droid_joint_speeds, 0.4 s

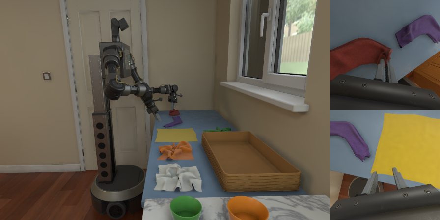R joints 12 55 -43 123 -52 -49 89, 388 -300 897, 40 16 -90, 39 -92 0, 42. L joints 22 -10 11 79 33 -109 -70, 515 191 865, -8 -41 -91, -52 -76 39, 6. Torso joints 896. Base. Camera 431 -1753 1299, 1 98 -22, 100 -1 -2

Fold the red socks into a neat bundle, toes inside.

[0.00, 0.00, 0.00, 0.00, 0.00, 0.00, 0.00, 0.62, 0.28, 0.00, 0.57, -0.53, -0.03, 0.06, -0.21, 0.95, 0.000, 0.000, 0.000, 0.000]
